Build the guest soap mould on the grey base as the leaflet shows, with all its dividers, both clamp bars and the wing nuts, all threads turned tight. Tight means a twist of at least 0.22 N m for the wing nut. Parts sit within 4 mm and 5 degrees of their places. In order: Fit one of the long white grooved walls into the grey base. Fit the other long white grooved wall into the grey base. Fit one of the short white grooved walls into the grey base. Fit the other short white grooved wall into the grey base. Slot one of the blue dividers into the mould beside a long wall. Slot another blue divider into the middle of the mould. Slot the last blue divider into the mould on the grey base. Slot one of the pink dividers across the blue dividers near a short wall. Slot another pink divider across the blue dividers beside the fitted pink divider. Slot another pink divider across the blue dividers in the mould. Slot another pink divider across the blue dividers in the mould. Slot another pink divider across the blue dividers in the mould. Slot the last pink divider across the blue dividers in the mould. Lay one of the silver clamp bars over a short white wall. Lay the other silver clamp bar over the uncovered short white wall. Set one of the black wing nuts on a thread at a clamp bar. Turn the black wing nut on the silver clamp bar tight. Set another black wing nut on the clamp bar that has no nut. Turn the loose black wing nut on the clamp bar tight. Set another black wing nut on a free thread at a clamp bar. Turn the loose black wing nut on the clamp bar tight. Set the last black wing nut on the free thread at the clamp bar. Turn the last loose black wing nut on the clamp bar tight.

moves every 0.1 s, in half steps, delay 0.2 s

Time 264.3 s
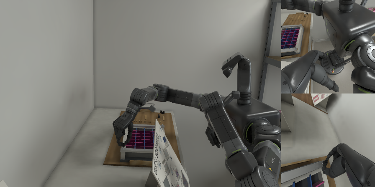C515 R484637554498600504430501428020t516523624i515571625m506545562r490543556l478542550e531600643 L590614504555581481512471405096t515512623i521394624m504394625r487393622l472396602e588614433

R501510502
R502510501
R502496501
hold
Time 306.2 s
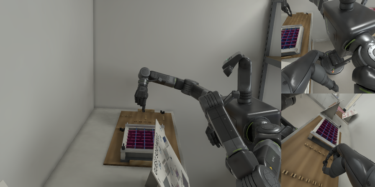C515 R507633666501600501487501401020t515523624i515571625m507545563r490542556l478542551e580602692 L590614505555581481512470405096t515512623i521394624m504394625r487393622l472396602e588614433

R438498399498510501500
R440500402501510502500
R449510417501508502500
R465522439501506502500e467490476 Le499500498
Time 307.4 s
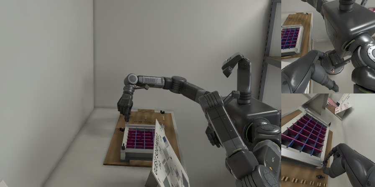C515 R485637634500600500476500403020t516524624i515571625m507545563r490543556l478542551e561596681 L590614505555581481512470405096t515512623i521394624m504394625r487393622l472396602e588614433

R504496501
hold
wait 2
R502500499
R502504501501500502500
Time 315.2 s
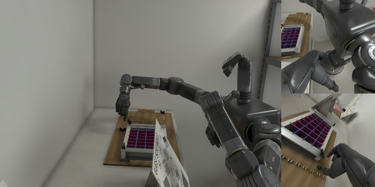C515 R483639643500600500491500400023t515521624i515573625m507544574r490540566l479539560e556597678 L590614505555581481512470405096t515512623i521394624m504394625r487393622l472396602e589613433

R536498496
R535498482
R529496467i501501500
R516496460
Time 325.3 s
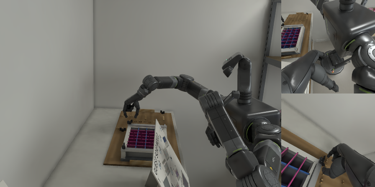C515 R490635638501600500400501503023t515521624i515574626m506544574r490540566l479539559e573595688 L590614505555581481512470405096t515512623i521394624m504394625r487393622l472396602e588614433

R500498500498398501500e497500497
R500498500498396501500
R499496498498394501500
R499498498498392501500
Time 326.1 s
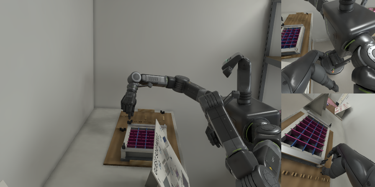C515 R490635638500600500482500402023t515521624i515574626m506544574r490540566l479539559e566596684 L590614505555581481512470405096t515512623i521394624m504394625r487393622l472396602e588614433

R504524501
R495516503500500500500
R481506505
R473500509
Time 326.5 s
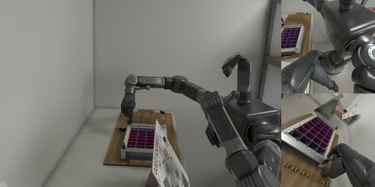C515 R490639638500600500492500400023t515521624i515574626m506544574r490540566l479539559e562596682 L590614505555581481512470405096t515512623i521394624m504394625r487393622l472396602e588614433

R478498518
R486496526i499499500
R497498534
R507498533i499496499
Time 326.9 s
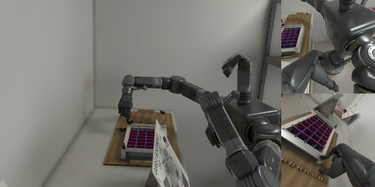C515 R486640641500600500493500400024t515521624i516576626m506544574r490540566l479539559e559596680 L590614504555581481512470405096t515512623i521394624m504394625r487393622l472396602e588614433

R518498530i500494499
R529498521i500493499
R536498511i501492499
R537498500i501492499
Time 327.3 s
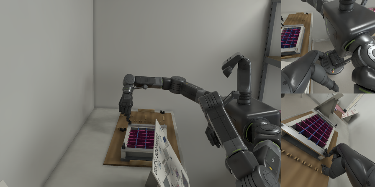C515 R487640646500600500492500400024t515521624i514577626m506544574r490540566l479539559e560597681 L589614504555581481512470405096t515512623i521394624m504394625r487393622l472396602e588614433

R536498486
R528496474i501497500
R518498466e505496503
R505498465i500502500e495490495 Le503498497
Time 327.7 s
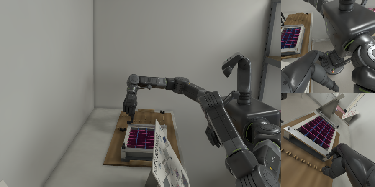C515 R493640646500600500492500400020t515521624i515568624m506544573r490540566l479539559e566598685 L590614505555581481512470405096t515512623i521394624m504394625r487393622l472396602e588614433

R493498467i500504501
R482498472i500506501
R473498478i499507501
R475498486i499508501
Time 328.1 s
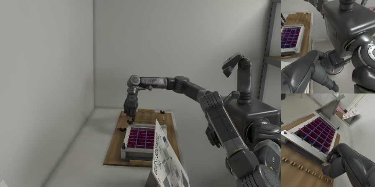C515 R493640640500600500492500400019t515521624i516566624m506544574r490540566l479539559e566597684 L590614505555581481512470405096t515512623i521394624m504394625r487393622l472396602e589613433

Ri498508501
Ri498507501
hold
hold
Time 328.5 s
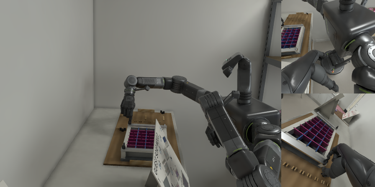C515 R490640638500600500492500400023t515521624i515574626m506544574r490540566l479539559e561596682 L590614505555581481512470405096t515512623i521394624m504394625r487393622l472396602e589613433

R501498496500488500500t499503500i499498500
R500500492500478500500t500505500i500495500
R499502488500470500500i500495500
R501500487500472500500t500504500i500494500
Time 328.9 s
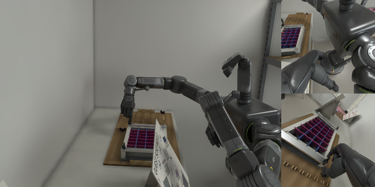C515 R489640638500600500497500400021t515522624i515574626m506544574r490540566l479539559e561596681 L590614505555581481512470405096t515512623i521394624m504394625r487393622l472396602e589613433

R502500491500480500500t500503500i500495500
Rt500503499i500495499
Rt501516496i502484495m500500498r500501498l500501498
Rt503526491i504475490m500500497r500500497l501500497
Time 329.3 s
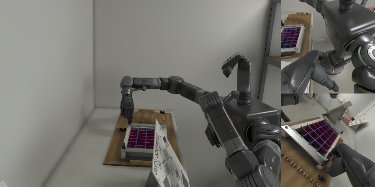C515 R489641636500600500513500401014t515527624i515567626m506544574r490540566l479539559e556596678 L589614504555581481512470405096t515512623i521394624m504394625r487393622l472396602e589613433

Rm500500497r500500497l501500497
Rt503519493i502486495m500500497r500500497l501500497
Rt503514496i502490497m500500497r500500497
R504496499500516500500t502506499i500497500m500500497r500500497l500500498
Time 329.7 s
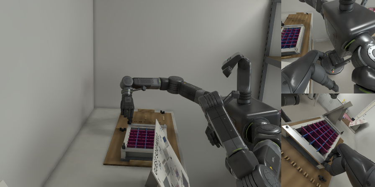C515 R489641636500600499513499401000t515536622i517555622m506544570r490540562l479539556e556596677 L590614505555581481512470405096t515512623i521394624m504394625r487393622l472396602e589613433

R504498501502544499500t502495502i499504502m500500497r500500497l500500498e533498529
R504498501502566499500t502494502i499505502m500500497l500501498 Le498504501
R504498501500576500500t502497501i499503501r499501499
R504500501500578500500r499502500l500501500
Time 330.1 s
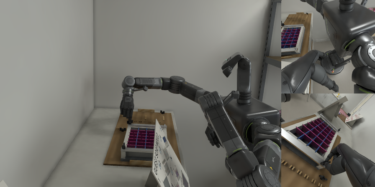C515 R489641636500600500496500400000t513538622i517555623m506544567r491540559l479539553e559596680 L589614504555581481512470405096t515512623i521394624m504394625r487393622l472396602e589613433

R502498499501578502500m500500501r500502501l500501501e552508532
R504498499501578502500t503500501m500500503r500501502l500500502
R504498499498580501500i500500501r500500503l500499502
R504498499498578501500t503499501i500501501m500500503l500499502
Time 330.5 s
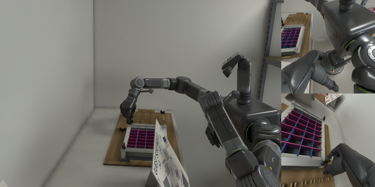C515 R489641636500600501447501415001t513535623i516558624m506544566r490542559l479541553e569598686 L590614505555581481512470405096t515512623i521394624m504394625r487393622l472396602e588614433

R502498499500578500500m500500503r500499502l501499502
R501498498502578501500m500500503r500499502l501500502e511492503
R501498498501578502500t502499500
R501498498500578500500m500500502r500500502l500500501
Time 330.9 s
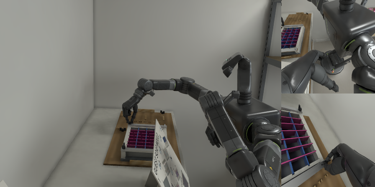C515 R489641636501600500411500454003t513534624i516559625m506544570r490541562l479539556e575599690 L590614505555581481512470405096t515512623i521394624m504394625r487393622l472396602e588614433

R502500499500578500500i499501500l500500501
R502498499502578499500
R502498499502578499500e459464470
R502498499502578499500l500500501
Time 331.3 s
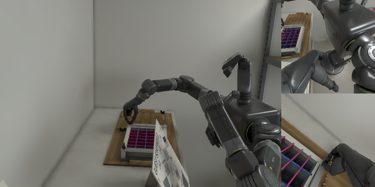C515 R489641636500600499400500504004t513533624i516560625m506544572r490540564l479539558e573596688 L590614505555581481512470405096t515512623i521394624m504394625r487393622l472396602e588614433

R502498499500576500500
R502498499500578500500
R502498499500578500500
R502498499502578499500m500500501e446470446
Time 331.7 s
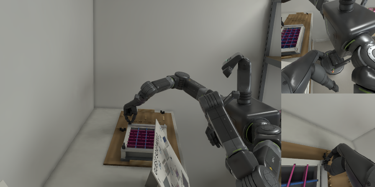C515 R489641636500600499416500554005t513533624i516560625m506544572r490541564l478539559e565590683 L590614504555581481512470405096t515512623i521394624m504394625r487393622l472396602e588614433

R502498499502576499500
R504498499502576499500
R504498499500576500500e457486447
R502498499500562500500
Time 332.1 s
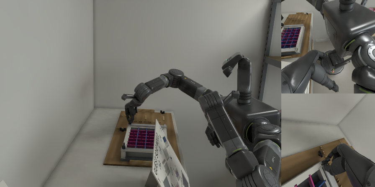C515 R489641636500600500454500589005t513532624i516560625m506544573r490541564l478539559e555585673 L590614504555581481512470405096t515512623i521394624m504394625r487393622l472396602e588614433

R504498499500534500500
hold
hold
hold
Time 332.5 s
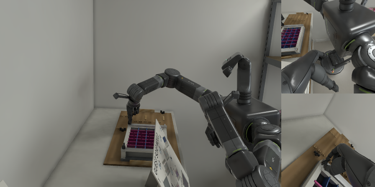C515 R489641636500600500487500599005t514532624i516561625m506544573r490541564l478539559e548583665 L589614504555581481512470405096t515512623i521394624m504394625r487393622l472396602e589614433

R502498499500464500500
R502498499500432500500
R504498501500418500500
R502496501500434500500t501496500i500505500m500500501r500500502l500500501e541510545
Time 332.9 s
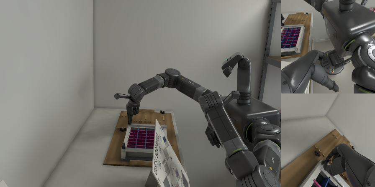C515 R489641636500600500474500597005t514532624i515561625m506544573r490541564l478539559e549583666 L589614504555581481512470405096t515512623i521394624m504394625r487393622l472396602e589614433

R500488500498458501500
R499488498
hold
Ri499500500
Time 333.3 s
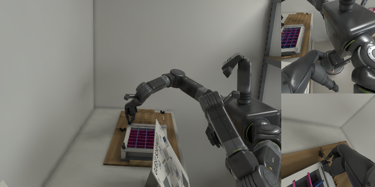C515 R489640636500600500439500579010t515529624i516565625m506544574r490540566l478539559e556585675 L590614505555581481512470405096t515512623i521394624m504394625r487393622l472396602e588614433

hold
R502486499
R501472498501498502500
R501470498501468502500
R504482499500426500500
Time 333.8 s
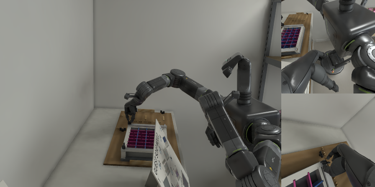C515 R489639636500600500439501579011t515529624i515565625m506544574r490540566l478539560e557585675 L590614504555581481512470405096t515512623i521394624m504394625r487393622l472396602e588614433

R504494501500396500500e566542561
R503498503500386500500
R502498501500386500500
R502498499501390502500
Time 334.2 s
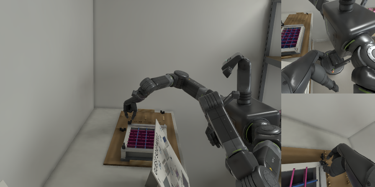C515 R489635635501600500413501549011t515529624i515565625m506544574r490540566l478539560e565589682 L590614504555581481512471405096t515512623i521394624m504394625r487393622l472396602e588614433

R501498498499396502500
R500498500498398501500e517514510
R500498500498398501500
R500498500498400501500
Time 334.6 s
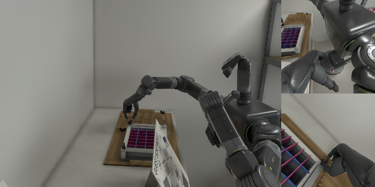C515 R489636635500600501403501476011t515529624i515565625m506544574r490540566l478539560e574597689 L590614505555581481512470405096t515512623i521394624m504394625r487393622l472396602e588614433

R500498500498400501500
R500498500500394500500
R501498498500388500500
R501498496500384500500
